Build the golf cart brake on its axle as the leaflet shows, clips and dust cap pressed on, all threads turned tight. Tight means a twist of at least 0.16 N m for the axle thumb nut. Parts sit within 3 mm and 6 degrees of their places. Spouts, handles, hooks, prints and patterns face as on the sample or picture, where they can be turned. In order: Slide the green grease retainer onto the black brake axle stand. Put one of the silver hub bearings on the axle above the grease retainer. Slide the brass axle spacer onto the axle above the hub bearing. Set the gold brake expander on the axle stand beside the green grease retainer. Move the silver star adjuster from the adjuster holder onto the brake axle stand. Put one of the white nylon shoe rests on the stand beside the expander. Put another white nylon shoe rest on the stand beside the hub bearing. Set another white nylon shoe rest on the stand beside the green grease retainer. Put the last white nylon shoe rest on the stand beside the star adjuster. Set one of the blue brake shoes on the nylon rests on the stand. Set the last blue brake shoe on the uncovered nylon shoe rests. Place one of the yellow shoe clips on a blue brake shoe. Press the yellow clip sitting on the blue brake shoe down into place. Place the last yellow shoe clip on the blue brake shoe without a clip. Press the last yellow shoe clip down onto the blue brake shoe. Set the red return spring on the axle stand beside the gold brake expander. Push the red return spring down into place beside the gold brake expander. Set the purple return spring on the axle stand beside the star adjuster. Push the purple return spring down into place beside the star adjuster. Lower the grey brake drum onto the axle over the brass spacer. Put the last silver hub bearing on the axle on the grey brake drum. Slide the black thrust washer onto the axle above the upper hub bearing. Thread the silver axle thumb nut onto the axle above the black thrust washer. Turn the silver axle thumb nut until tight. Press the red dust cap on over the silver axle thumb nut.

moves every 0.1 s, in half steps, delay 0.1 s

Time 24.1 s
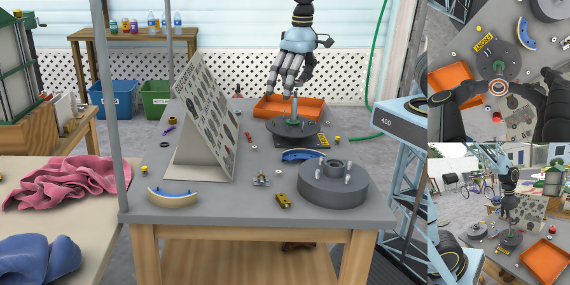C526 R566598535500600500430500428035t500469658i530594676m500527660r470595676e654458513

R500508500
hold
R500502500
hold
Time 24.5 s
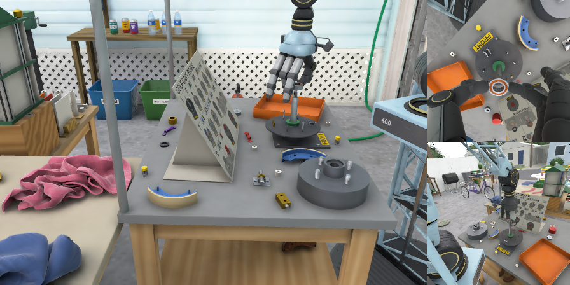C526 R565599535499600500430500428035t500469658i530594676m500527660r470595676e653458513

hold
hold
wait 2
R500508498
R500518498
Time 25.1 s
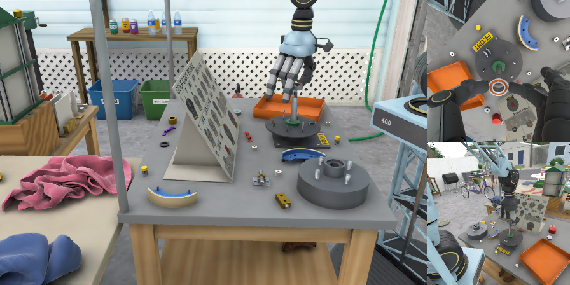C526 R565599535499600500430500428035t500469658i530594676m500527660r470595676e653458513

R500526498498502500500
R500528500
R500528500500500502500
R500528500
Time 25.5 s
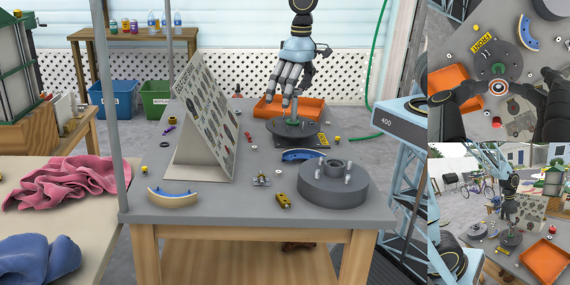C526 R565605535499600499430499429035t500469658i530594676m500527660r470595676e648458515

R500534500
R500544500
R500554500
R500560500500500500500
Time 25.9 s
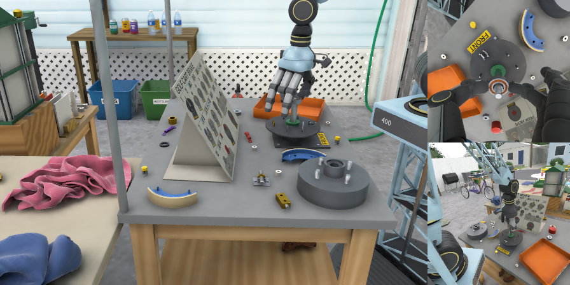C526 R565613535499600499430499429035t500469658i530594676m500527660r470595676e640459517

R500560500
R500554500
R500538500
R500522500
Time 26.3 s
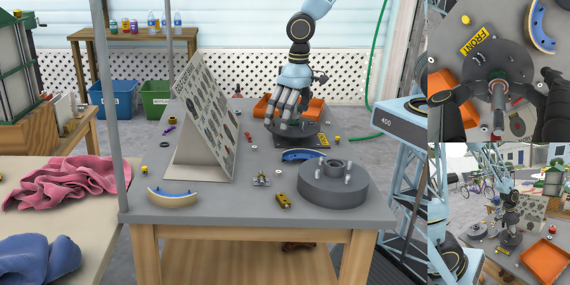C526 R565625535499600499430499429035t500469658i530594676m500527660r470595676e630462520

hold
hold
R502502500t500504499m500493498
R500502500t500501499m500497499
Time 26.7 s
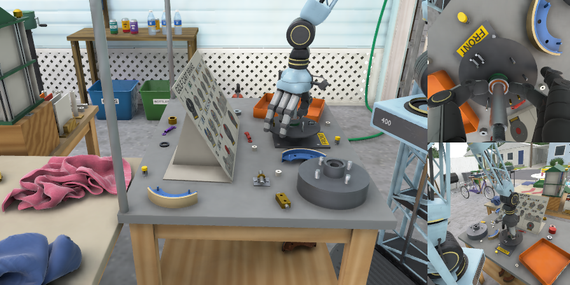C526 R565627535499600499430499429035t500469657i530594676m500528660r470595676e629462520

Rt500499500m500500501
Rm500501500
Rt500499500
Rt500499500m500501499
Rt500497500i500502499m500503500r500502499
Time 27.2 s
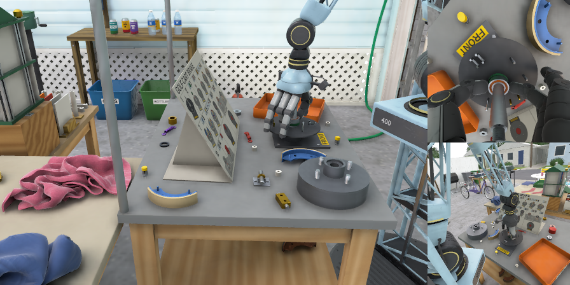C526 R565627535499600499430499429038t500468657i530594676m500529660r470595676e629462520

Rt500495500m500505500
Rt500496500m500504500
Rt500498500i500513493r500513493
R500498500i500520489r500517491
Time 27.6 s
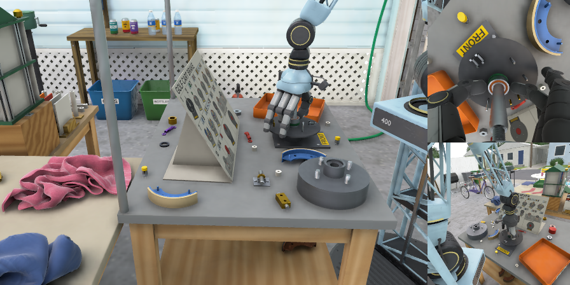C526 R565627535499600499430499429046t500464657i530598674m500533660r470598674e629462520

R500486500t500500501r500521487
R500470500i500519486m500499500r500520486
R498444500t500499501
R494422502500502500500t500501500i500507495m500497499r500505496
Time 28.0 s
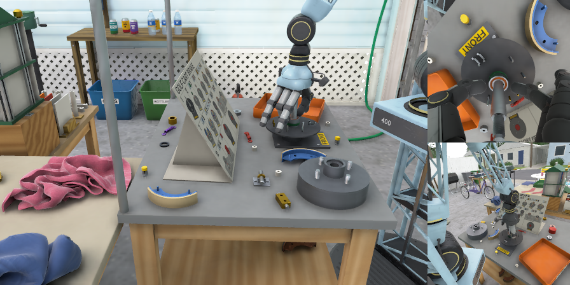C526 R565621535499600499430499429046t500464658i530621660m500533660r470623659e635461518

R486402505500504500500t500501500i500504497m500499500r500502498
R476396511t500499500
R461398517500504498500t500502500i500499501m500497500r500499500
R447404522500504498500t500499500i500500499m500499501r500501499
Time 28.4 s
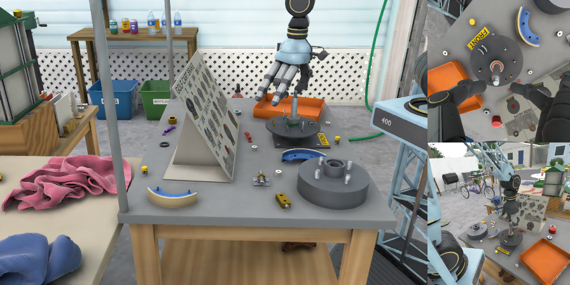C526 R560600537498600500428499430044t500464658i530625657m500532660r470624657e648458515

R433414525500504498500i500500499
R421426531500504498500t500502499i500499501m500497499r500500501
R411440537500504500500t500500499i500501499m500501500r500501500
R404450538500504500500t500499501m500500499
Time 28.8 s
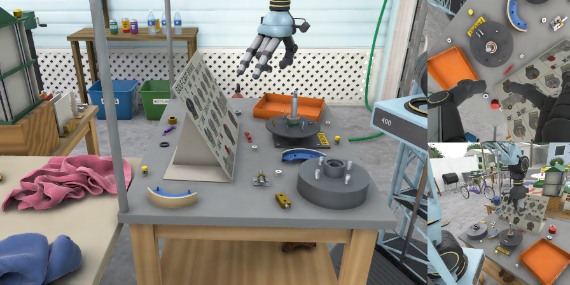C526 R544584543499600500426499432041t500465657i530624657m500529659r470624657e643459516

R400460540500504500500t500503500i500498501m500497499r500499501
R396468540500504500500t500502500i500501500m500501500r500500499e421522531
R396476542m500501501r500501499e419526535
R396480542500504500500t500501500r500502498
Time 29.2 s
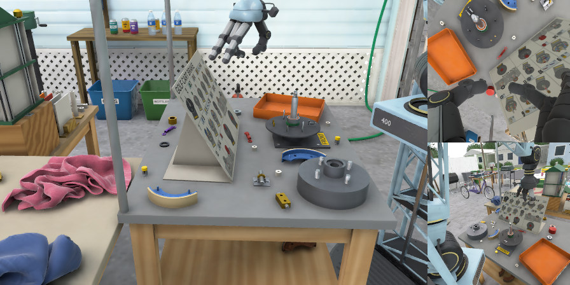C526 R523576551500600499425499434040t500466658i530625657m500530659r470622659e626463522

R394484540r500504496
R394486540502504502500r500503497
R394490542r500503497
R394496540500504502500r500504496
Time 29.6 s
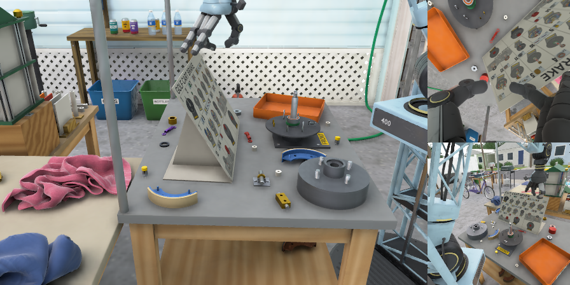C526 R501572560500600500423500436041t500466658i530625657m500531660r470622659e608471529

R392504538r500504496
R394510538502504502500
R397520536
R397528534502502502500
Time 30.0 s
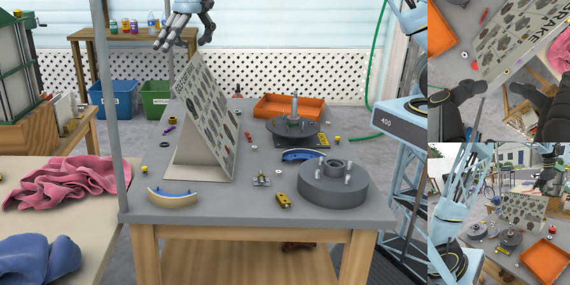C526 R479574568500600500421500439041t500466658i530625657m500531660r470622659e588485535

R401536534500504502500
R409542530500504502500
R443562518
R480588505502502502500
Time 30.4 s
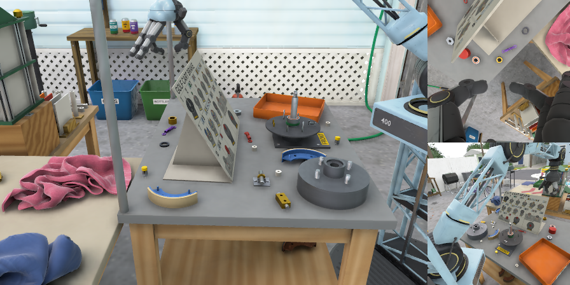C526 R461584574500600499420500440041t500467658i530625657m500531660r470622659e571502541

R506602498
R510610496500502502500
R508614496
R506614498
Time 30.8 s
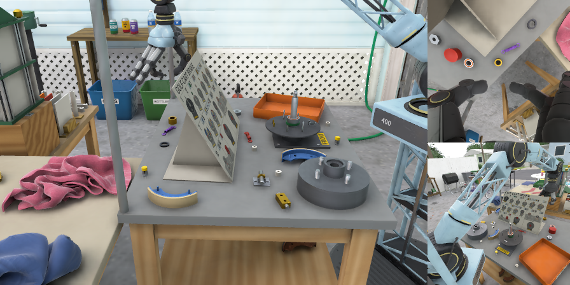C526 R462606574500600499419500442041t500467658i530625657m500531660r470622659e568505541

R504608498
R502606500
R500588500
R500566498
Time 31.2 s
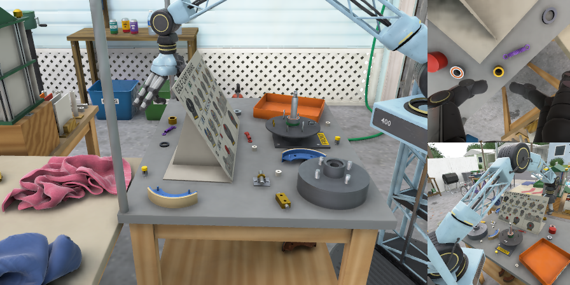C526 R462628574500600499419500442041t500467658i530625657m500531660r470622659e563512543

R500542498
R502530500
R500518500
R500510500
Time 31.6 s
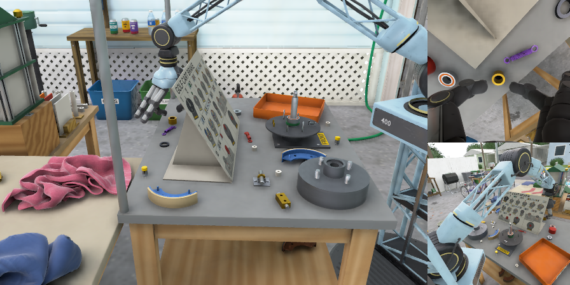C526 R462636574500600499419499442041t500467658i530625657m500531660r470622659e562515543

R500506500
hold
R500500500
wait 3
R500508500502502500500
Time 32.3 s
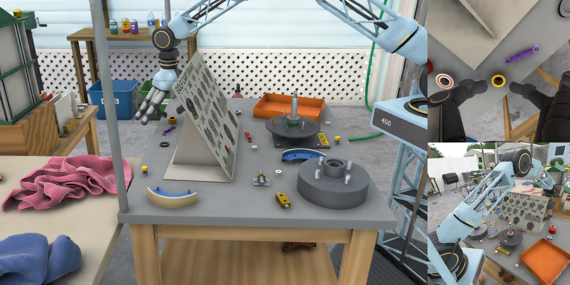C526 R462636574499600499419499441041t500467658i530625657m500531660r470622659e561515544

R502518498
R502526498
R502526500
R500524500
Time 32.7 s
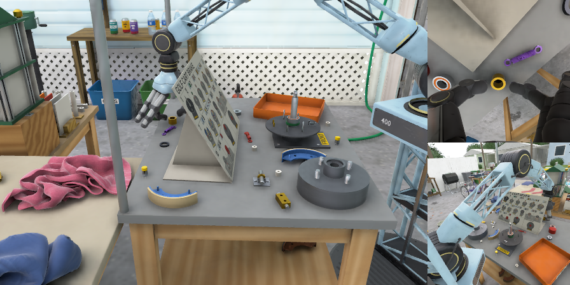C526 R462640573499600500418500442041t500467658i530625657m500531660r470622659e560517543

R500518500
hold
hold
hold
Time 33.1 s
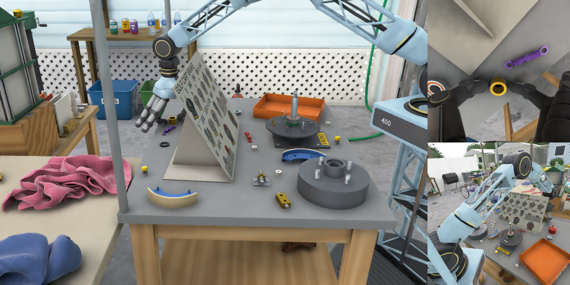C526 R462643573499600500418500442041t500467658i530625657m500531660r470622659e560518543

hold
Rt500502500m500498500r500503497
Rt500506500m500495500
hold
Rm500495500r500503497
Rt500503500m500495500
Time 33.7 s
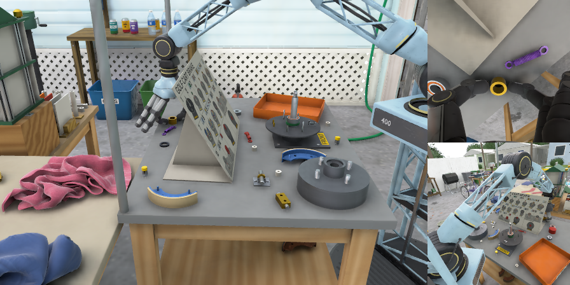C526 R462643573499600500418500442032t500471658i530625657m500527660r470621660e560518543

Rt500502500m500495500
Rt500503500m500499500
Rt500500499i500499501m500496498r500503497
Rt500503498i500495504m500492496r500499500
Rt500505497i500493506m500488494r500496504
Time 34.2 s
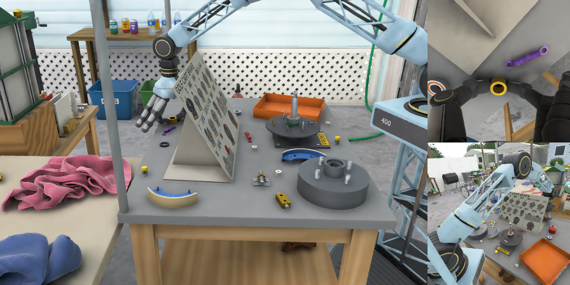C526 R462643573499600500418500442027t500472658i530624658m500523660r470619662e560518543

Ri500493506r500494505
R500492500t500507497i500492506m500489495r500494504
R500484500i500492506m500489496r500494504
R500472500i500492506r500495504
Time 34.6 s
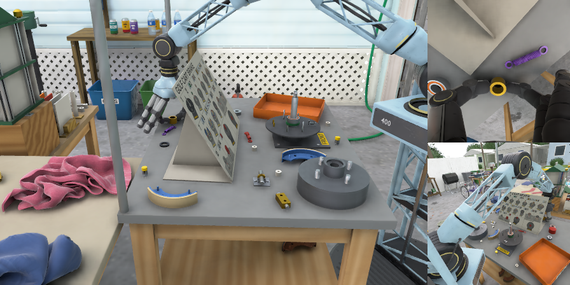C526 R462642573499600500418500442025t500473657i530614666m500522659r470611668e560518543

R500460500i500492505r500493504
R500436500i500492505r500493504
R500412498
R500392498i500494503r500495503
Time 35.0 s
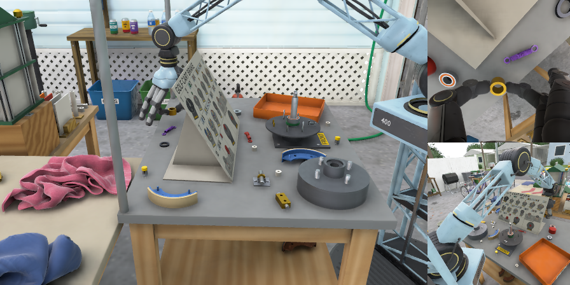C526 R462629573499600500418500442025t500473657i530605671m500522660r470604672e564512542

R500386498i500495503r500495503
R500384500
R498384500i500495502r500498501
R498384500i500497501
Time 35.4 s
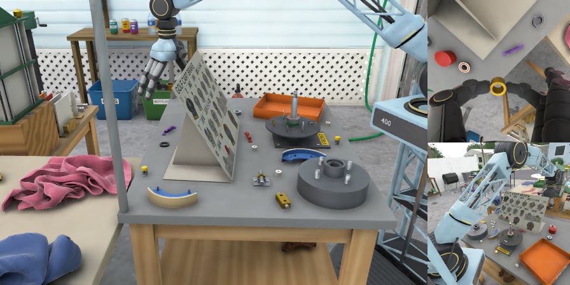C526 R462605573499600500418499442025t500473657i530600674m500522660r470599675e569504540

R496384498
R496386498i500497501r500499500
R496388496
R511408486
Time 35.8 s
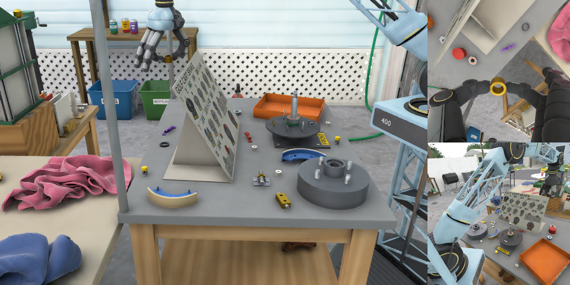C526 R462581573499600500418500442025t500473657i530596676m500522660r470598675e572500539

R529430475r500497501
R559458468500498500500
R583480467
R599492468498498498500
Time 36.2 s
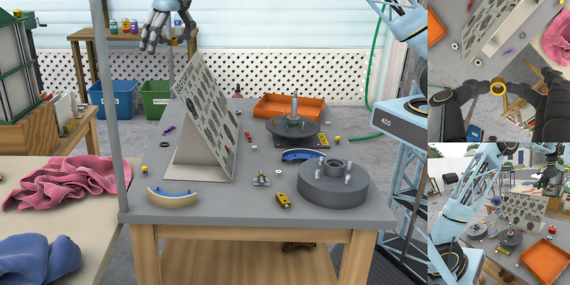C526 R473571567499600501419499441025t500473657i530595676m500522660r470596676e584488535

R605494466498498498500
R609494466
R611494466500498500500
R609496464
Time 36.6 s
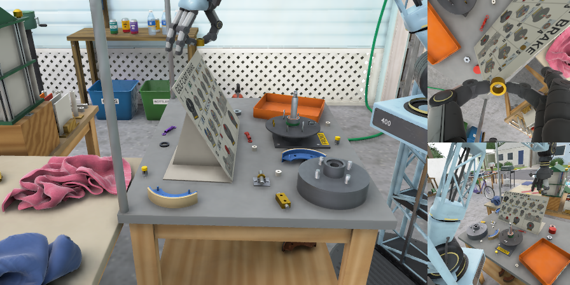C526 R496570560499600500420499440025t500473657i530595676m500522660r470595676e604473529

R609500464500498498500
R609504464
R609508464498498498500
R608512462498498498500
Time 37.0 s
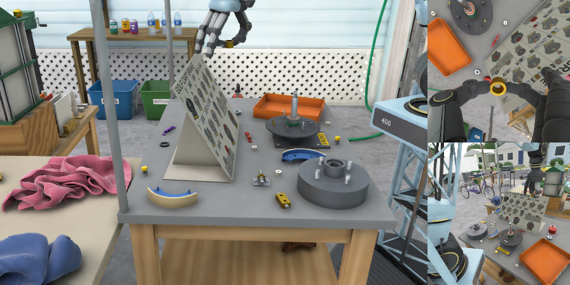C526 R519571552499600500421499439025t500473657i530595676m500522660r470595676e625464522

R606516462
R606522460500498498500
R604526460
R602532460498498498500
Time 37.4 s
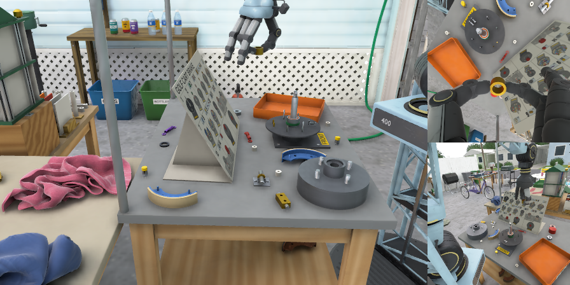C526 R541576544499600501421499438025t500473657i530595676m500522660r470595676e644459516

R600540462498498498500
R591552466500498498500
R581562467500498498500
R559564476
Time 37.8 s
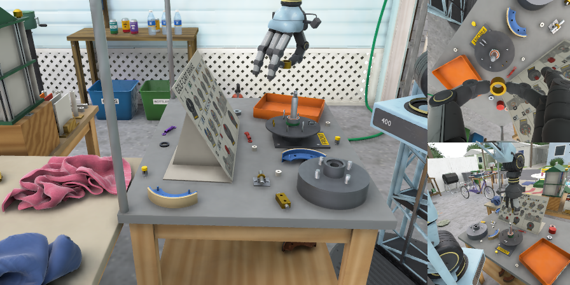C526 R561587537499600501422500437025t500473657i530595676m500522660r470595676e657458512

R535558487
R512546496
R502532498500498500500
R500520500
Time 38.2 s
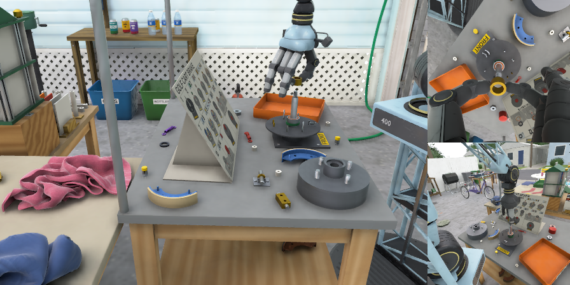C526 R565597535500600500423500436025t500473657i530595676m500522660r470595676e655458513

R500512500
R500508500
R500504500
hold
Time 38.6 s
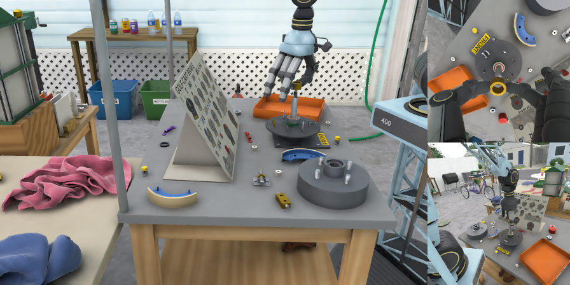C526 R565599535499600500423500436025t500473657i530595676m500522660r470595676e654458513

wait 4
R498508498
R498518498498500500500
R498524498
R500524500
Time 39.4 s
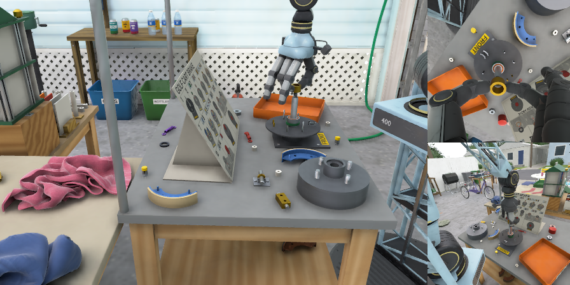C526 R565602535499600499423499436025t500473657i530595676m500522660r470595676e651458514

R502524500
R500526500
R500528500
R498532500
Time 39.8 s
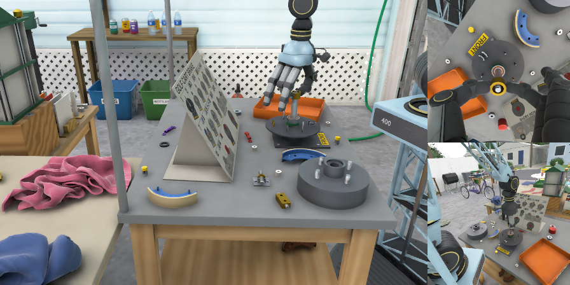C526 R565608535499600499423499436025t500473657i530595676m500522660r470595676e646459515

R500544500
R500554500
R500554500
R500546500
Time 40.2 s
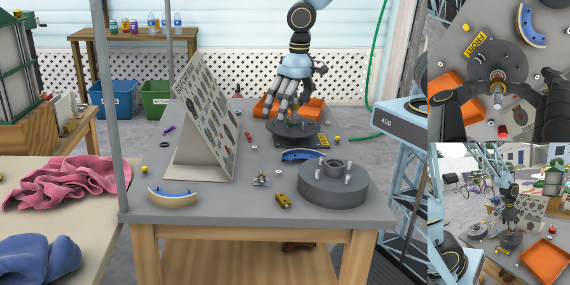C526 R565618535500600499423499436025t500473657i530595676m500522660r470595676e637460517

R502534500
R500520500
R500508500
hold
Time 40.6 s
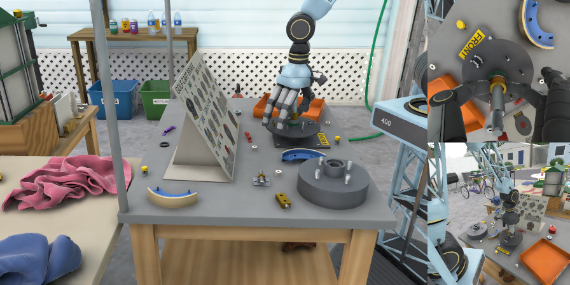C526 R565623535499600499423499436025t500473657i530595676m500522660r470595676e633461518

hold
Rt500504501i500501500m500491498r500501500
Rt500492512i500509496m500507512r500509496
Rt500463523i500517491m500537522r500517491
Rt500442519i500522486m500555519r500521486
R502512502500500500500t500441513i500520486m500560511r500519486
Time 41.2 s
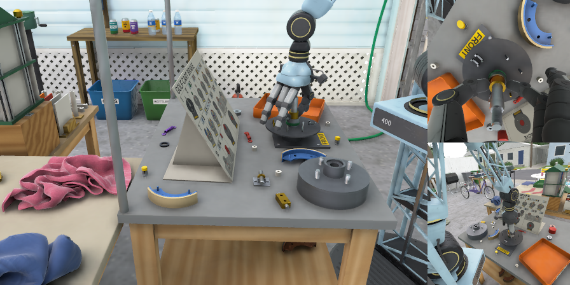C526 R565622534499600500423499436079t500448678i530610668m500550680r470610669e633461518

Rt500460499i500514489
Rt500482496i500508493m500518497r500509493
Rt500491497m500510498r500505496
Ri500502498
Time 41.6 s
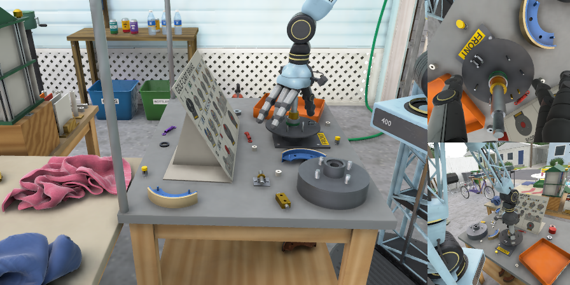C526 R565623535499600499423499436152t500409677i530623658m500588679r470624657e633461519

R500494500t500502499m500497499
R500486498t500506499m500492499
R500470500t500509499m500489499
R500450500t500505500m500501500
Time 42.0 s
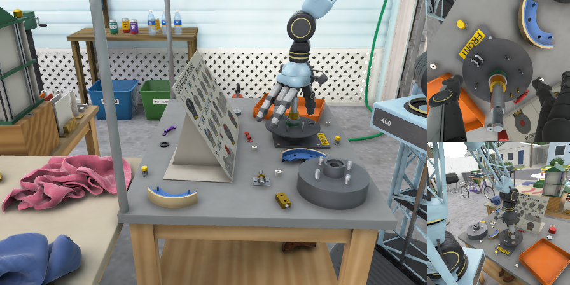C526 R565620535499600500423499436144t500414676i530624657m500582678r470625657e636461518

R502434500t500504501i500498502m500495502r500498502
R502422500t500498500i500501500m500498500r500501500
R500422500t500502499m500497499
R500428500t500503499m500499499
